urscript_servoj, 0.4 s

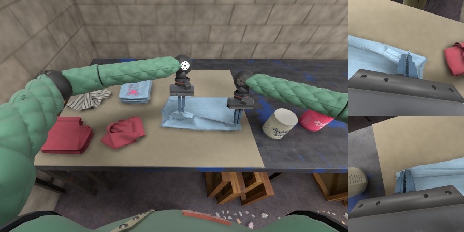R joints 61 58 -80 108 93 -100 51, 598 -324 884, -50 0 -87, 1 100 0, 3. L joints 71 25 -86 99 101 -97 75, 628 -38 943, -50 1 -87, 1 100 0, 4. Torso joints 765. Base. Head 0 52. Camera 141 -4 1517, 61 0 -79, 0 -100 0
servoj([1.0620, 1.0061, -1.3961, 1.8871, 1.6287, -1.7380, 0.8977]) # right
rq_move(247) # right
servoj([1.2428, 0.4285, -1.5029, 1.7324, 1.7551, -1.6902, 1.3137]) # left
rq_move(246) # left
set_torso([0.765])
set_base([0.000, 0.000, 0.0000])
set_head([-0.0008, 0.8994])

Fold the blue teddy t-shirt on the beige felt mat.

servoj([1.0424, 1.0603, -1.3906, 1.9908, 1.5498, -1.6627, 0.9352]) # right
rq_move(243) # right
servoj([1.2493, 0.4692, -1.5238, 1.9060, 1.6702, -1.6259, 1.4333]) # left
rq_move(243) # left
